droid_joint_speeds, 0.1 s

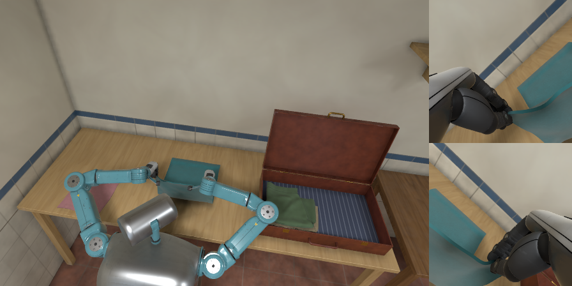R joints 137 45 -94 124 -113 83 -98, 545 -149 237, 25 0 -97, 97 0 25, 0, tips 10 38 124, 21 47 125, 7 53 126. L joints 130 43 -86 124 65 -88 80, 546 142 236, 25 0 -97, -97 0 -25, 0, tips 15 -43 124, 21 -52 126, 5 -41 122. Torso joints 159. Base. Camera -382 -257 1362, 74 7 -67, 15 -99 5

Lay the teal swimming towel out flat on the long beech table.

[-0.09, -0.01, -0.06, 0.17, -0.02, 0.07, 0.14, 1.00, 0.000, 0.000, 0.000, 0.000, 0.000, 0.000, 0.000, 0.000, 0.000, -0.11, 0.02, -0.04, 0.16, 0.02, -0.05, 0.13, 1.00, 0.000, 0.000, 0.000, 0.000, 0.000, 0.000, 0.000, 0.000, 0.000, 0.000, 0.000, 0.000, 0.00]
